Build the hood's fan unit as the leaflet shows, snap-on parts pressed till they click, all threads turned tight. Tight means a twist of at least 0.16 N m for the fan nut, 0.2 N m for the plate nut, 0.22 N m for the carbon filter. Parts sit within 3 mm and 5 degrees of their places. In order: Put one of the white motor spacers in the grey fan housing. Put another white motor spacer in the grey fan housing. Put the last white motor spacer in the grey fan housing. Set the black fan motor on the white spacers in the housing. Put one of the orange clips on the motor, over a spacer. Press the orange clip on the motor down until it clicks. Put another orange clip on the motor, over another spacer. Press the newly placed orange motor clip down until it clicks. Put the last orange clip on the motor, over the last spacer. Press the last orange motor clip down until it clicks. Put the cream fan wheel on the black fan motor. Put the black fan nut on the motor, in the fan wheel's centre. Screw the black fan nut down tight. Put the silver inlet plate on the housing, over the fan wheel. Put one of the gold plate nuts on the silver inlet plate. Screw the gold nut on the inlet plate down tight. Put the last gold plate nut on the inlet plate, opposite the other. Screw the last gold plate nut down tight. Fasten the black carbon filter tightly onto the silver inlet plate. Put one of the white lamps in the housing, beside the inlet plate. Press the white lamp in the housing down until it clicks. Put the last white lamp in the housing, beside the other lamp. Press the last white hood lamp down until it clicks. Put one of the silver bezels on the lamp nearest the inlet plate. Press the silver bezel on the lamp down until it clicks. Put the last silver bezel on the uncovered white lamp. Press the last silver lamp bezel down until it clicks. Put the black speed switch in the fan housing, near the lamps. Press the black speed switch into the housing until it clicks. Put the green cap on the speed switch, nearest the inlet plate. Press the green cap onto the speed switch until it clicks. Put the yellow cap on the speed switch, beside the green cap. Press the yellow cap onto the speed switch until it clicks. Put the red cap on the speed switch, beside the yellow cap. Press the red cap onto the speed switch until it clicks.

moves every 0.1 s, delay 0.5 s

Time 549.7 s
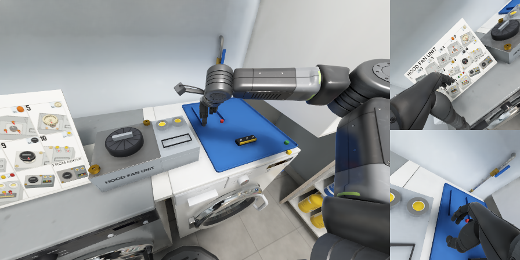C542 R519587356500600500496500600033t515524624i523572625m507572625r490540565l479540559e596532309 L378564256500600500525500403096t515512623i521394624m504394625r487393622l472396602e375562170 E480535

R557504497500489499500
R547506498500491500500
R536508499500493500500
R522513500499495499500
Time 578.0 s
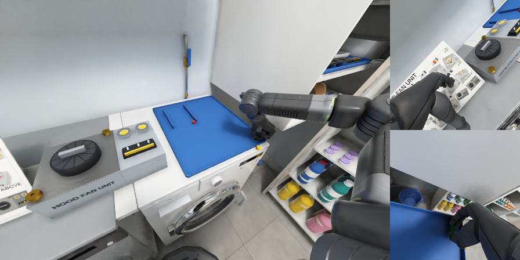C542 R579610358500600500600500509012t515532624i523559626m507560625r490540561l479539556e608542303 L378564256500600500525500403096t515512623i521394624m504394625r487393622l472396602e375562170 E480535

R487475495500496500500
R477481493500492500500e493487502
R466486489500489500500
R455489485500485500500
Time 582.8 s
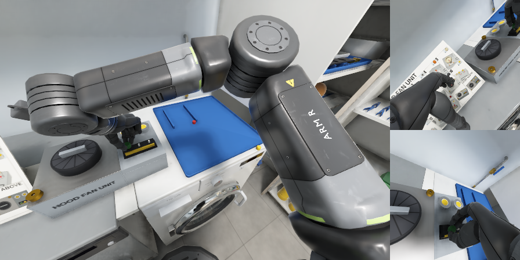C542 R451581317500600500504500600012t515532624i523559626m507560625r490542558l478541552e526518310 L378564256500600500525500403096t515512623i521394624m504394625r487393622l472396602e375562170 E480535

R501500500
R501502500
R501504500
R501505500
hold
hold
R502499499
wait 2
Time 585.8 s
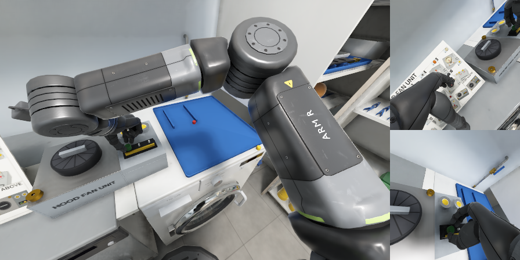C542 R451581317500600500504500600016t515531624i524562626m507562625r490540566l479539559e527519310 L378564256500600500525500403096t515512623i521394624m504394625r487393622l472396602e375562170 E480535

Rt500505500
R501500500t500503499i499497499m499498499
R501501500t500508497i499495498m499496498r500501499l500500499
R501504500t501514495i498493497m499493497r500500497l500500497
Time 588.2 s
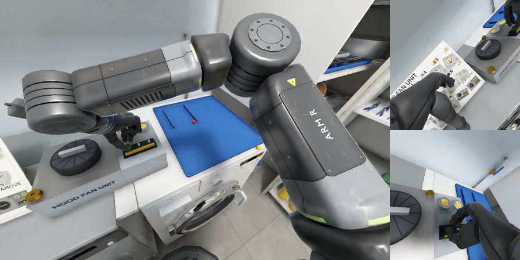C542 R451580317500600500504500600021t515529624i524564626m507565625r490540564l479539558e526518310 L378564256500600500525500403096t515512623i521394624m504394625r487393622l472396602e375562170 E480535

R501509500
R501506500
hold
hold
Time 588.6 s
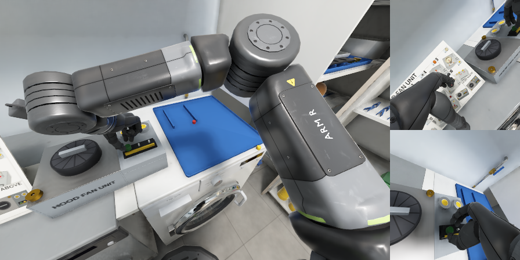C542 R451581317500600500504500600022t515529624i524566626m506566625r490540566l479539560e526518310 L378564256500600500525500403096t515512623i521394624m504394625r487393622l472396602e375562170 E480535

Rt500503500i500496500m500498500
Rt500505500i500494500m500496500
Rt500505500i500494500m500496500
Rt500505500i500494500m500495500
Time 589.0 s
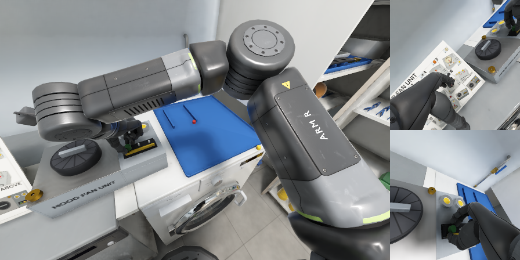C542 R451584317500600500503500600022t515529624i524566626m506566625r490540566l479539560e526520310 L378564256500600500525500403096t515512623i521394624m504394625r487393622l472396602e375562170 E480535

Rt500499499i500497499m500495500
Rt500502499m500499500
Rt501510497i499495498m500498498r500500499l500500499
Rt501517495i498493498m500496497r500500497l501500497
Rt502521493i498490497m499493496
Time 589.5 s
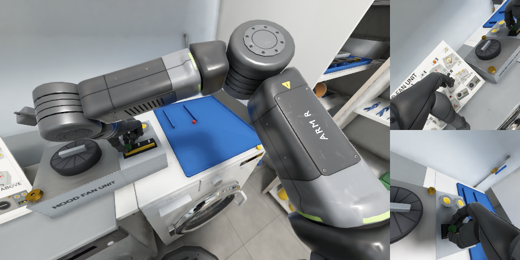C542 R451584317500600500503500600015t515532625i524560626m506562625r490540566l479539560e526520311 L378564256500600500525500403096t515512623i521394624m504394625r487393622l472396602e375562170 E480535

R501498500r500500497l501501497
R501497500t502518494m500492497r500500497l501500497
R502496500t502518494r500500497l500500498
Rm500493497r500500497l500500498
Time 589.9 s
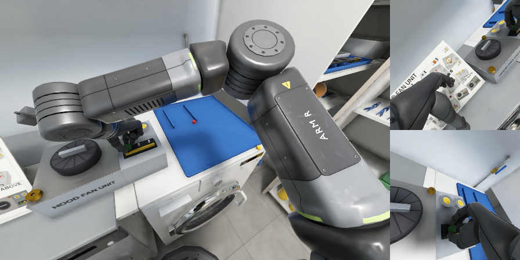C542 R451584317500600500503500600012t515532624i524559625m506560625r490540565l479539559e526520311 L378564256500600500525500403096t515512623i521394624m504394625r487393622l472396602e375562170 E480535

hold
R501499500r500501497l500501498
hold
R501498500
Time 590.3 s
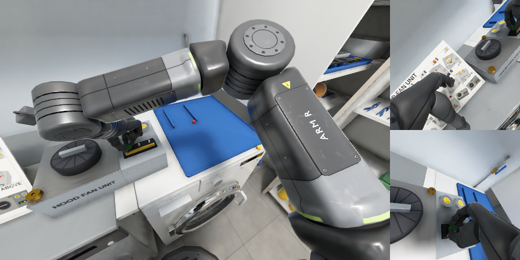C542 R451583317500600500503500600011t515534624i524558626m506560624r490540561l479539555e526519310 L378564256500600500525500403096t515512623i521394624m504394625r487393622l472396602e375562170 E480535

R501496500i498490496r499501499l500501499
R501495500
R501495500
Rr500501499l500501499
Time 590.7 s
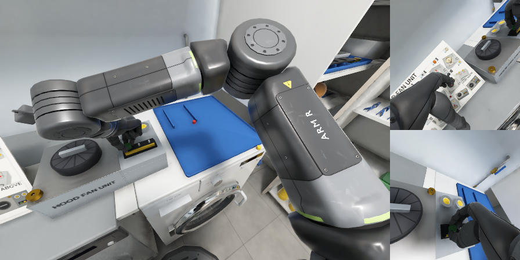C542 R451583317500600500503500600011t515534624i524558626m506560625r490541558l479540553e526519310 L378564256500600500525500403096t515512623i521394624m504394625r487393622l472396602e375562170 E480535

hold
hold
hold
hold
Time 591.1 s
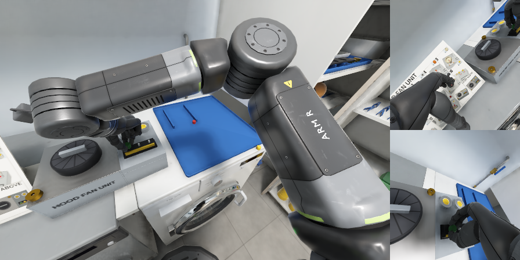C542 R451582317500600500503500600011t515534624i525558625m506560625r490542557l478541552e526519310 L378564256500600500525500403096t515512623i521394624m504394625r487393622l472396602e375562170 E480535

hold
hold
R501501500
R501503500
R501505499
Rt504518494r500501500
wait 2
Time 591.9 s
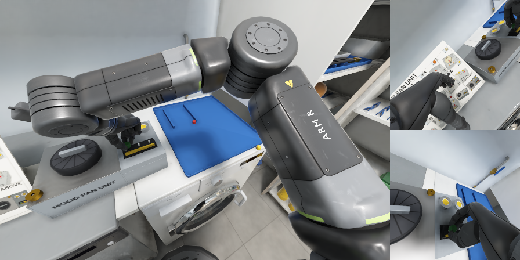C542 R451582317500600500503500600011t515534624i525558625m506560625r490542556l478542551e526519310 L378564256500600500525500403096t515512623i521394624m504394625r487393622l472396602e375562170 E480535

R502501500
R501502500t502514496i498492498m500494498
Rt500505499i499497499m500498499
Rt500499500i500501500m500501500
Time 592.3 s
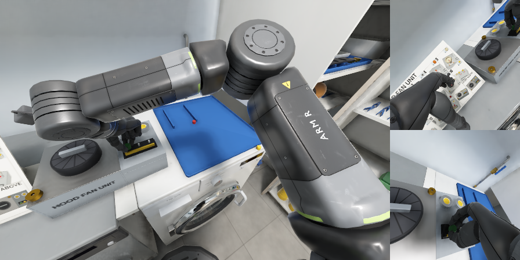C542 R451583317500600500503500600011t516534624i525558625m506560624r490543556l478542551e526520310 L378564256500600500525500403096t515512623i521394624m504394625r487393622l472396602e375562170 E480535

Rt500499500
Rt500499500i500502500m500502500
Rt500498500i500502500m500503500
Ri500503500m500503500
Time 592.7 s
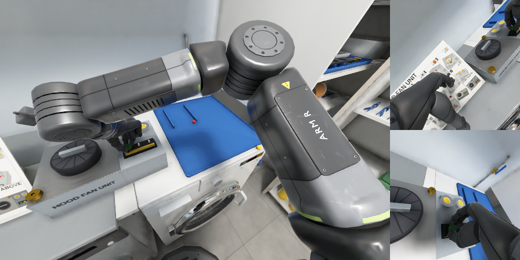C542 R451584317500600500503500600012t516533624i525559626m506560625r490543556l478542551e526520311 L378564256500600500525500403096t515512623i521394624m504394625r487393622l472396602e375562170 E480535

Ri500503500r500499501l500500501
Rm500500501r500498503l500498504
Ri499502500r500499503l500499503
R502498500r500499506l501498505
R502493500r500499505l501500503
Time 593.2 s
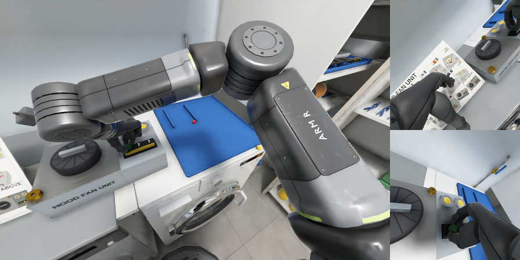C542 R451584317500600500503500600018t515530625i525562626m506564625r490543556l478542551e526520311 L378564256500600500525500403096t515512623i521394624m504394625r487393622l472396602e375562170 E480535

R502489500t500503500i500496500m500497500r500499506l501499505
R502488501t500505500i500494500m500494500
R502491502t500505500i500494500
Rt500505500i500494500m500494500
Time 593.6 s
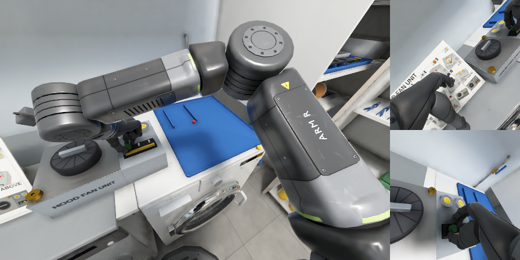C542 R451584317500600500503500600020t515530625i524565626m506564626r490541560l478540555e526520311 L378564256500600500525500403096t515512623i521394624m504394625r487393622l472396602e375562170 E480535

Rt500505500i500494500m500494500
Rt500505500i500493500m500494500
Rt500505500m500495500
Rm500499499
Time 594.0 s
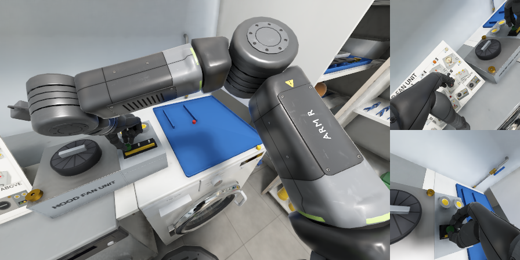C542 R451580317500600500503500600009t515535625i524559626m506558626r490540566l479539560e527519310 L378564256500600500525500403096t515512623i521394624m504394625r487393622l472396602e375562170 E480535

Rt500506498i499495498m500496498r500500499l500500499
Rt501511496i498494497m499494497r500500497l500500498
R501501500t501512495i498494497l501500497
R501504500t500504499i499498499m500498499r500500497
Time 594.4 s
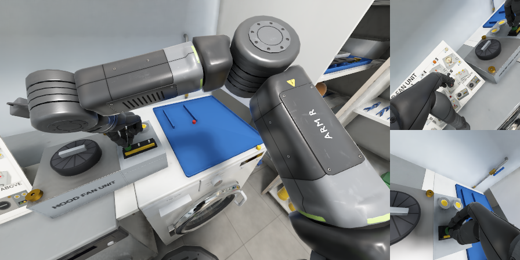C542 R451580317500600500503500600000t515540625i524552626m506551626r490540566l479539560e527519310 L378564256500600500525500403096t515512623i521394624m504394625r487393622l472396602e375562170 E480535

R501506500t500503499r500500497l501501497
R502508499t501506498i499496499m500497499
R502511500t501513495i498493497m499494497r500501498l500501498e496501499
R501512500t502518492i498491496m499492496r500501498l500501498e496501499
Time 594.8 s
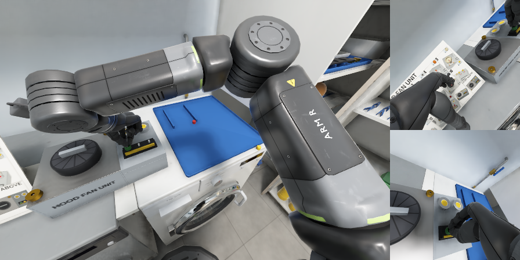C542 R451580317500600500503500600000t515543624i523550625m506550625r490540564l479539558e527519310 L378564256500600500525500403096t515512623i521394624m504394625r487393622l472396602e375562170 E480535

R501513501i497490496r500500497l500500498e496503500
R502513501t502517493r500501497l500500498e496506502
R502512502l500501498
R502507502r499501498
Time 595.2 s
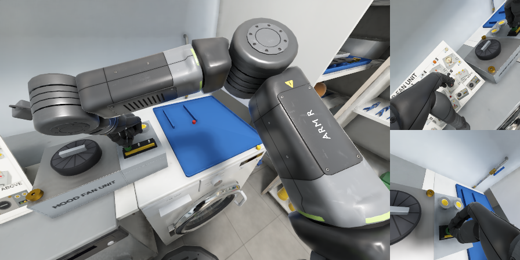C542 R451581317499600500503500600000t515542624i523550625m506549624r490541561l479540555e527519311 L378564256500600500525500403096t515512623i521394624m504394625r487393622l472396602e375562171 E480535

R503502502
R502498501t502509496i499495498m500499499r500500501l501499501
R502495499t500496500i501508501m501509501r500497503l501497503
Rt500487501i502514501m501515501r500499506l500499504
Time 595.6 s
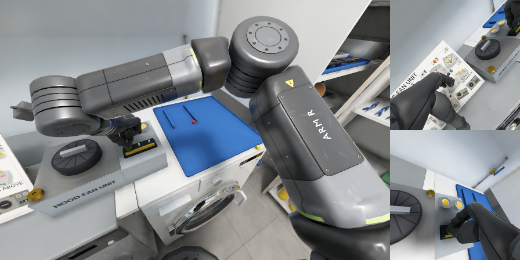C542 R451582318499600500503500600000t515543623i523551626m506548623r490542558l479541552e526519311 L378565256500600500525500403096t515512623i521394624m504394625r487393622l472396602e375562171 E480535

Rt500486501i501512499m500514501r500499505l500499504
Ri500507499r500500504
R501499500l500500502
Rr500500502l500500502
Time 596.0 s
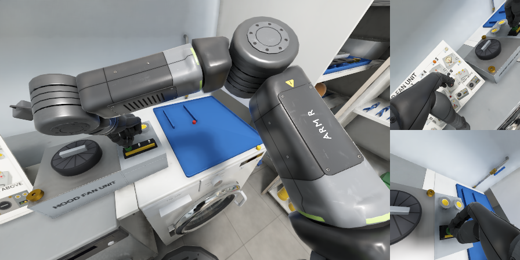C542 R451581317500600500503500600000t515543623i523552626m506551624r490541558l479540553e527519310 L378565256500600500525500403096t515512623i521394624m504394625r487393622l472396602e375562170 E480535

Rr500500502
R501503500l500500502
R501506500
R501509500
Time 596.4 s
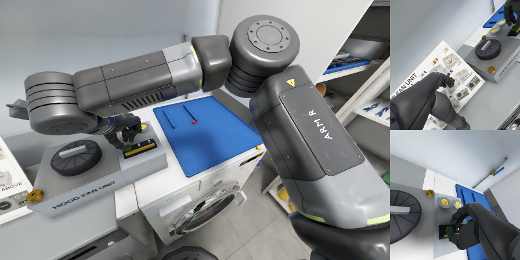C542 R451580317500600500503500600020t515529624i524564625m506564625r490540564l478539557e527518310 L378565256500600500525500403096t515512623i521394624m504394625r487393622l472396602e375562170 E480535

R501509500l501500500
R502506500
hold
hold
Rt500502500i500498500m500498500
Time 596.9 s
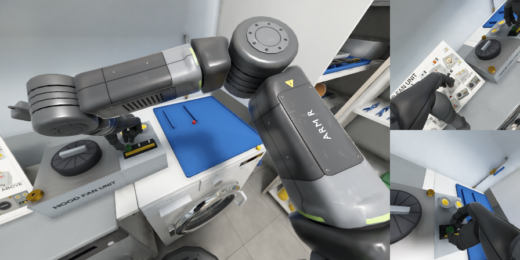C542 R451582317500600500503500600020t515529624i524564625m506564625r490540566l478539559e526519310 L378565256500600500525500403096t515512623i521394624m504394625r487393622l472396602e375562170 E480535

Rt500504500i500496500m500496500
Ri500496500
Rt500504500i500495500m500496500
Rt500499500i499500500m500496500
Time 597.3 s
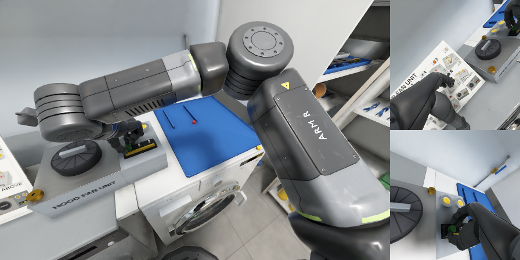C542 R451584317500600500503500600020t515529624i524564625m506564625r490540566l479539559e526520311 L378565256500600500525500403096t515512623i521394624m504394625r487393622l472396602e375562170 E480535

Rm500496500
Rt500505499i499497499m500499499
Rt501514496i499493498m500498498r500501498l500500498
Rt501513497r500500497
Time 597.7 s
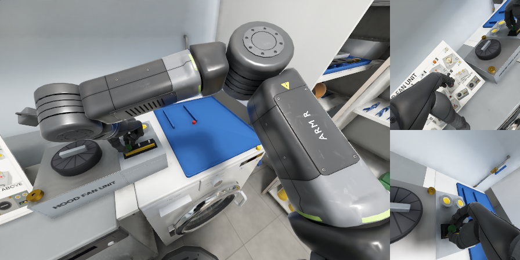C542 R451584317500600500503500600014t515532624i524560626m506560625r490540566l479539559e526520311 L378565256500600500525500403096t515512623i521394624m504394625r487393622l472396602e375562170 E480535

R501498499t501512496i499493498m500496498r500500497l501500497
R501496500t501512496m500495498r500500497
Rr500500497l501501498
R501498500t501513496i499491497r500500497l500500498
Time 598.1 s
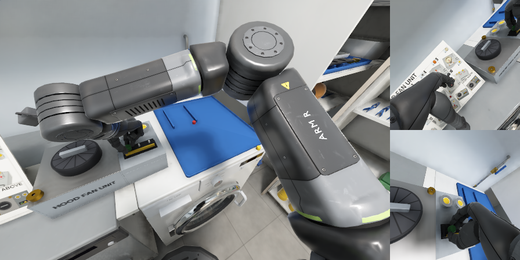C542 R451584317500600500503500600013t515532624i523560625m506559625r490540565l479539559e526520311 L378565256500600500525500403096t515512623i521394624m504394625r487393622l472396602e375562170 E480535

Rr500500497l500500498
Rl500500498
Rr500501498l500501498
R501498500
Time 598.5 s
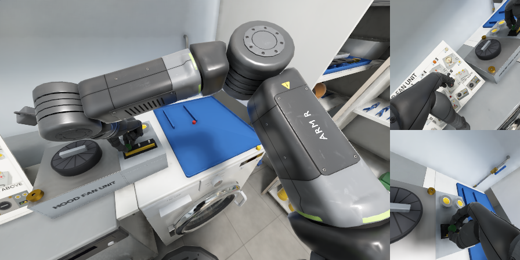C542 R451583317500600500503500600012t515533624i524560626m506559625r490540561l479540556e526520311 L378565256500600500525500403096t515512623i521394624m504394625r487393622l472396602e375562170 E480535

R501496500
R501494500t502513496r499501499l500501499
hold
R501497500
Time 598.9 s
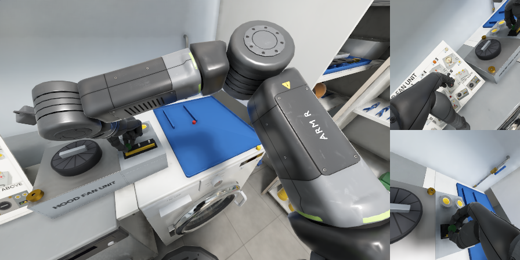C542 R451583317500600500503500600011t515533624i524560625m506559625r490540558l479540553e526520311 L378565256500600500525500403096t515512623i521394624m504394625r487393622l472396602e375562170 E480535

Rr500501499l500501499
hold
hold
hold
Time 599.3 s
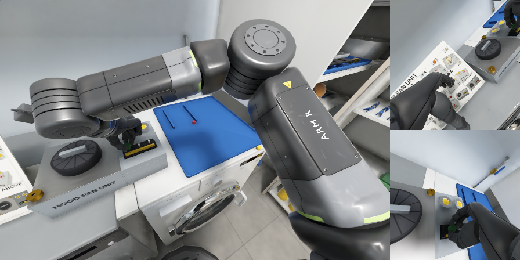C542 R451582317500600500503500600011t515533624i524560625m506559625r490541557l478541552e526519311 L378565256500600500525500403096t515512623i521394624m504394625r487393622l472396602e375562170 E480535

hold
R503500499
R503502499
R503503500
R502504500
R502503500
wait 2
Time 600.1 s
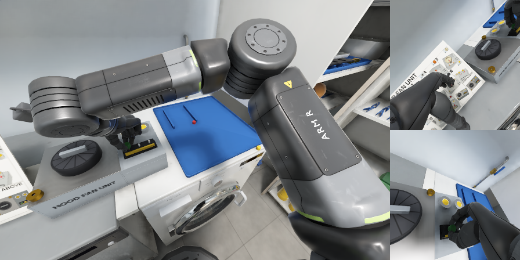C542 R451582317500600500503500600011t515533624i524560625m506559625r490542556l478542551e527519311 L378565256500600500525500403096t515512623i521394624m504394625r487393622l472396602e375562170 E480535

Rt502514496i497490497m500495498r500501499
hold
R501500500t502515495
R501501500t502517494i498488495m500494497
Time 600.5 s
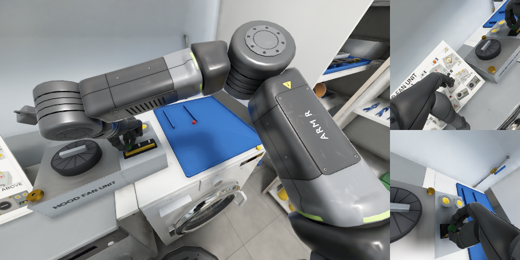C542 R452584317500600500503500600011t516533624i524560625m506559625r490542556l478542551e527520311 L378565256500600500525500403096t515512623i521394624m504394625r487393622l472396602e375562170 E480535

R501502500t501509498i499494498m500497499
Rt499500500i501500500m500501500
Rt500499500i500501500
Rt500499500i500502500m500502500
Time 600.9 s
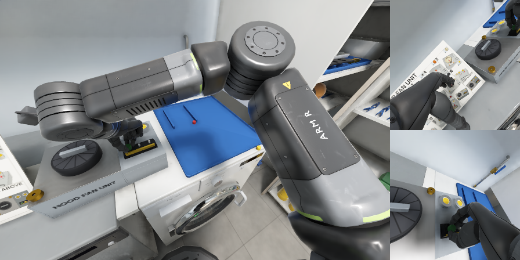C542 R452584317500600500503500600011t516533624i523560626m506558625r490543556l478542551e527520311 L378565256500600500525500403096t515512623i521394624m504394625r487393622l472396602e375562170 E480535

Rt500498500i499502500m500503500
Ri500503500
Ri500502500
Ri500502500m500502501r500499502l500499501
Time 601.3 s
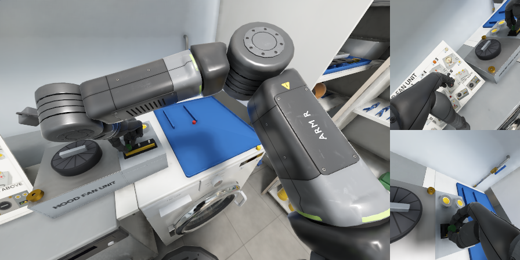C542 R451584317500600500503500600013t516532624i524561626m506559624r490543556l478542551e526520311 L378565256500600500525500403096t515512623i521394624m504394625r487393622l472396602e375562170 E480535

R501496499t499500500r500498506l501497503
R501491499r500499504l501498506
R500487500t499505500i500494500m500495500r500499508l501498508
R500489502
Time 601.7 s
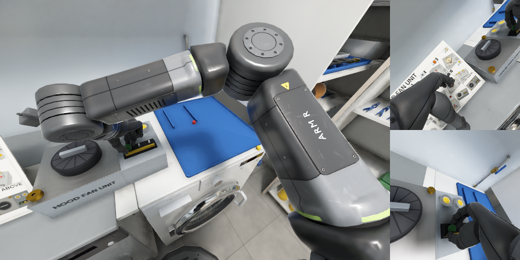C542 R452584317500600500503500600019t516530624i524564626m506562624r490543556l478542551e526520311 L378565256500600500525500403096t515512623i521394624m504394625r487393622l472396602e375562170 E480535

R501493502t500505500i500493500m500495500l500500503
Rt500505500i500493500m500495500
Rt500504500i500493500m500495500
Rt500505500i500493499m500495500
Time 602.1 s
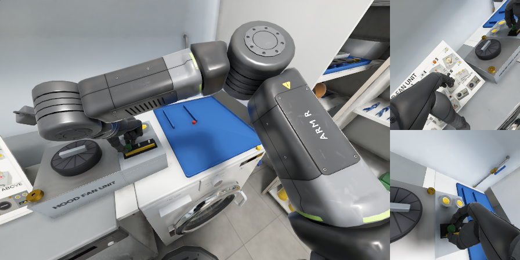C542 R451582317500600500503500600018t515531624i523564626m506562625r490541562l479539557e527519311 L378565256500600500525500403096t515512623i521394624m504394625r487393622l472396602e375562170 E480535

Rt500505500i500496499m500495500
Rt500505500
Rt500505498i499497499m500497498l500500499
R501500500t501511496i498494498m499495497r500500497l500500497
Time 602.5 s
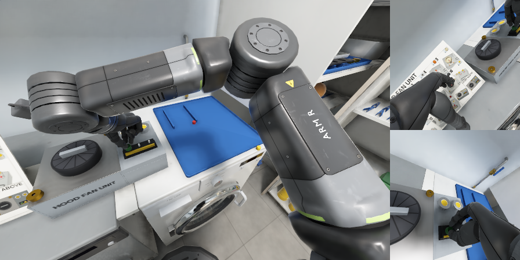C542 R451580317500600500503500600003t515537625i524554626m506555626r490540566l479539560e527519311 L378565256500600500525500403096t515512623i521394624m504394625r487393622l472396602e375562170 E480535

R501503500t501511496m499494497l501500497
R501506500t500503499i500498499m500498500r500500497e497499498
R501508499r500500497l501501498e498500499
R501511500t501509497i499495498m500496498l500500498
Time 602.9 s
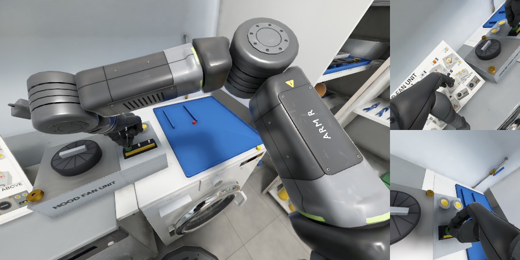C542 R451580317500600500503500600000t515542624i523550625m506550625r490540565l478539559e527519311 L378565256500600500525500403096t515512623i521394624m504394625r487393622l472396602e375562170 E480535

R501514500t502516494i497491497m499493496r500500497l500500498
R501516500t502517493i497491496m499492495r500500497l500500498
Rt502511496i498491497m500494497l500501498
Rt501505498i499494498m500497499r500501499
R502513502t501504499r500501500
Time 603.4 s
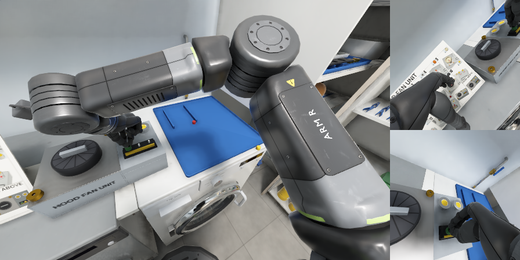C542 R451581318499600501504500600000t515543624i524551625m506550625r490540562l479540556e527518311 L378564256500600500525500403096t515512623i521394624m504394625r487393622l472396602e375562171 E480535

R501508502i498497498r500501501l500500501
R501503501t501503499i499499499m500499499
R501499499t501496500i501506501m501505500r499500503l500500503
R501497498t501489501i502512501m501512501r500500504l500500503
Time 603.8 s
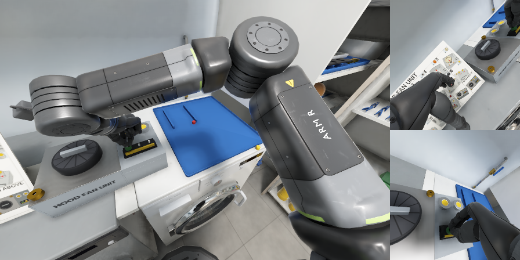C542 R451581318499600501503499600000t515544623i524550626m506550624r490540559l479540553e526519311 L378565256500600500525500403096t515512623i521394624m504394625r487393622l472396602e375562171 E480535

Rt501487501i501514501m500513501r500500504l500500503
Ri500512499r500500502
Rr500500502l500500502
hold
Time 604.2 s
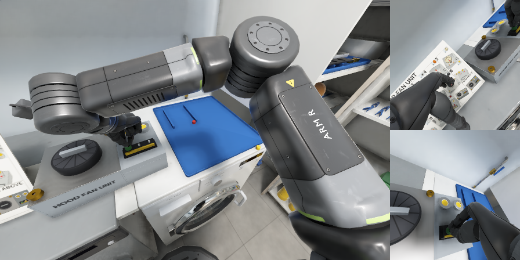C542 R451581317500600500504500600000t514543624i523549625m506551625r490541560l478540554e527518310 L378564256500600500525500403096t515512623i521394624m504394625r487393622l472396602e375562171 E480535

hold
R501501500r500499501l501499501
R502505500
R502509500r500499501
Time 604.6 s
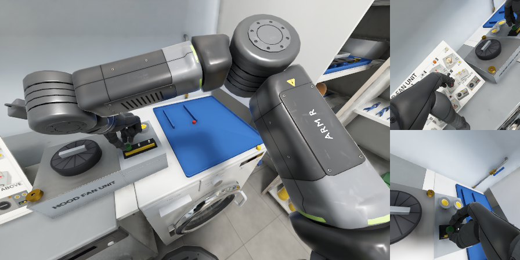C542 R451580317500600500503500600019t515530624i524563626m506564626r490541564l478540557e527518310 L378564256500600500525500403096t515512623i521394624m504394625r487393622l472396602e375562170 E480535

R501510500
R501507500
hold
hold
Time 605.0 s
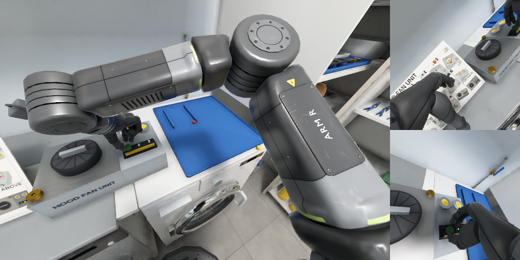C542 R451581317500600500503500600020t515529624i524565625m506564626r490540566l479540559e527518310 L378564256500600500525500403096t515512623i521394624m504394625r487393622l472396602e375562170 E480535

hold
Rt500505500i500495500m500494500
hold
Rt500505500i500494500m500494500
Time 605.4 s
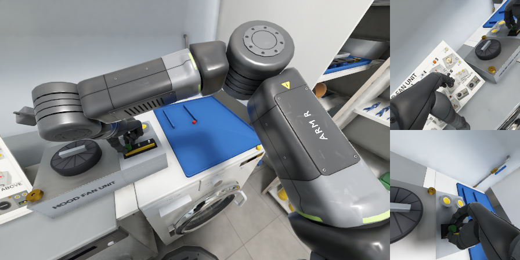C542 R451584317500600500503500600021t515529624i524565625m506564626r490540566l479539559e526520311 L378564256500600500525500403096t515512623i521394624m504394625r487393622l472396602e375562170 E480535

Rt499500500i500494500m500499500
Rt500507498i499497499m500496498r500500499
Rt501515495i498494497m500493496r500500497l500500497
R501500499
Rr500500497
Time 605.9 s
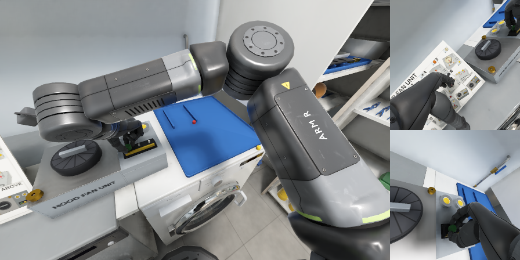C542 R451584317500600500503500600014t515532625i524561626m506560626r490540566l479539559e526520311 L378564256500600500525500403096t515512623i521394624m504394625r487393622l472396602e375562170 E480535

R501498500r500500497l501501498
R501497500r500500497l501501498
R501496500r500500497l501501498
Ri499493498m499493497r500500497l500500498
Rt502516495m499492497l500500498
